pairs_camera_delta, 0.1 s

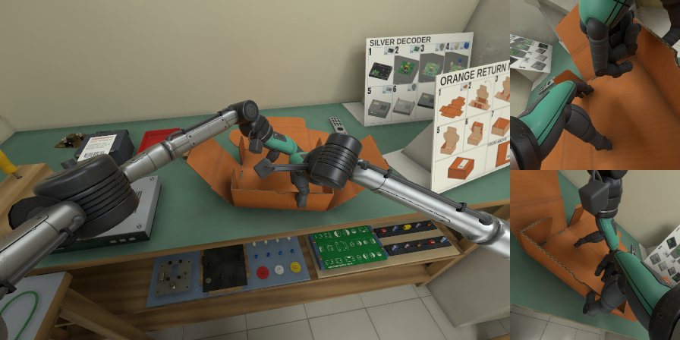R 98 46 522, 2 69 73, -6 -72 69, 24, tips 17 14 108, 18 64 108, 6 43 75, -10 40 66, -21 39 60. L 83 6 639, 4 73 69, -99 12 -6, 96, tips 15 15 121, 21 -109 123, 4 -111 124, -13 -110 120, -28 -107 100. Base. Head 7 34. Camera 455, -2 -73 -68

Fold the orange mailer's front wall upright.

R: position x=+1 y=+2 z=+0 rotation rx=-1.0 ry=+0.7 rz=+0.7 grip=-3 thumb thumb_x=-1 thumb_y=+1 thumb_z=+0 index index_x=+0 index_y=-5 index_z=+0 middle middle_x=+0 middle_y=+0 middle_z=+0 ring ring_x=+0 ring_y=+0 ring_z=+0 little little_x=+1 little_y=+0 little_z=+0 | L: position x=-2 y=+10 z=+9 rotation rx=-0.7 ry=-0.5 rz=+0.6 thumb thumb_x=+1 thumb_y=+1 thumb_z=+0 index index_x=+0 index_y=-1 index_z=-1 middle middle_x=+0 middle_y=+0 middle_z=+1 ring ring_x=+0 ring_y=+0 ring_z=+0 | base forward=+0 left=+0 turn_left=+0.0 | head pan=-0.1 tilt=+0.0
